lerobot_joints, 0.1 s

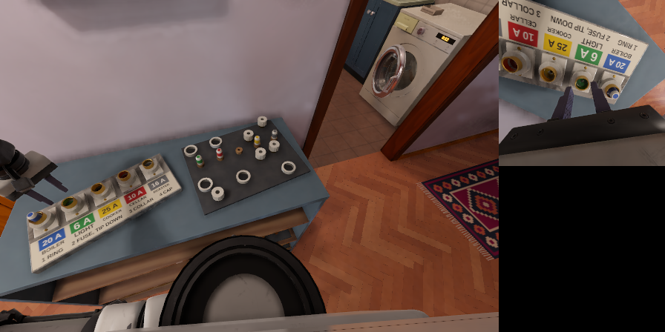R joints -99 96 92 78 84 89 137, 544 519 927, 0 0 -100, -89 45 0, 33. Torso joints 636. Base. Camera 244 -5 1418, 60 -4 -80, -6 -100 0
{"j1.pos": -98.8, "j2.pos": 96.2, "j3.pos": 92.4, "j4.pos": 78.4, "j5.pos": 83.5, "j6.pos": 89.1, "j7.pos": 137.5, "grip.pos": 30, "t1.pos": 635.5, "forward.pos": 0.0, "left.pos": 0.0, "turn_left.pos": 0.0}

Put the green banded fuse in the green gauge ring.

{"j1.pos": -98.4, "j2.pos": 96.7, "j3.pos": 92.1, "j4.pos": 86.9, "j5.pos": 83.2, "j6.pos": 88.5, "j7.pos": 128.6, "grip.pos": 30, "t1.pos": 635.6, "forward.pos": 0.0, "left.pos": 0.0, "turn_left.pos": 0.0}
